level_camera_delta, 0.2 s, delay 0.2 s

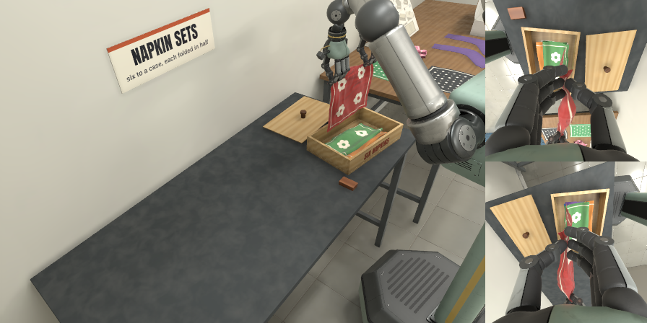R 438 607 1287, 0 100 0, 61 0 -79, 0, tips 0 -7 144, 23 7 146, 0 9 146, -23 7 145. L 280 607 1167, 0 100 1, -61 0 79, 0, tips 0 7 144, 23 -7 146, 0 -10 146, -23 -6 146. Base. Camera 934, -6 64 77, 100 9 0

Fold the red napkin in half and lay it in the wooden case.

R493522499500500500501t500504498i500500500m500492496r500500500 L493522500500499500501t500497499i500500500m500509496r500501500 B500500500
